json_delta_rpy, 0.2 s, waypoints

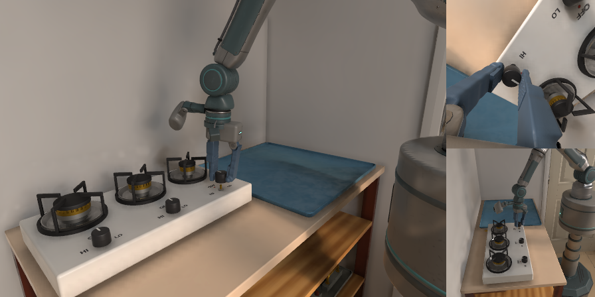R 496 301 103, 5 5 -100, 82 57 7, 32. Base. Camera -118 664 387, 81 -51 -28, -54 -84 -3

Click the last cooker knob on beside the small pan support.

{"arm": {"position": {"x": -2.9, "y": 4.4, "z": -10.5}, "rotation": {"roll": 1.1, "pitch": -0.3, "yaw": 0.7}, "grip": 0.34}, "base": {"forward": -0.1, "left": -0.1, "turn_left": 0.0}}
